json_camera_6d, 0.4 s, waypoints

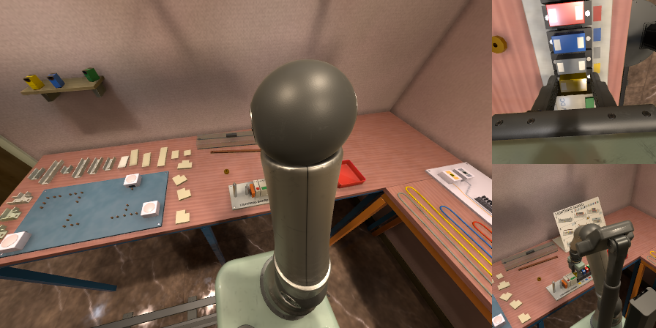R 114 82 694, 1 66 75, 20 74 -65, 46. Base. Head -12 49. Camera 632, 0 -66 -75
{"arm": {"position": [0.114, 0.082, 0.694], "rotation": [0.979, -0.160, 0.126, 0.204, 0.735, -0.647], "gripper": 0.046}, "base": [0.000, 0.000, 0.000], "head": [-0.201, 0.850]}

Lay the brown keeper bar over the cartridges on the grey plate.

{"arm": {"position": [0.106, 0.038, 0.680], "rotation": [0.984, -0.142, 0.110, 0.179, 0.740, -0.648], "gripper": 0.046}, "base": [0.000, 0.000, 0.000], "head": [-0.200, 0.850]}
